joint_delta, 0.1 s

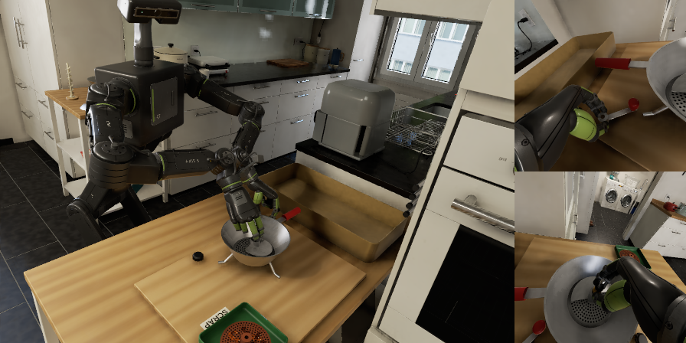R joints 77 51 -91 108 35 -80 121, 557 -251 934, 28 19 -94, 64 -76 3, 12, tips 14 34 123, 24 60 125, 6 61 125, -10 43 56, -22 42 51. L joints 73 8 -100 86 29 -76 122, 535 -64 857, 15 -28 -95, -92 -39 -3, 14, tips 15 -32 124, 24 -62 125, 7 -61 125, -9 -40 61, -21 -40 55. Torso joints 447. Base. Camera 766 -1016 1527, -25 86 -45, 94 33 10

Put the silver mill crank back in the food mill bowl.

R526506522514531473478512t500488500i500512500m500512500r500499502l500499502 L522521519538520493477486t502486496i499507498m500507497r500499497l500499498 B500500500
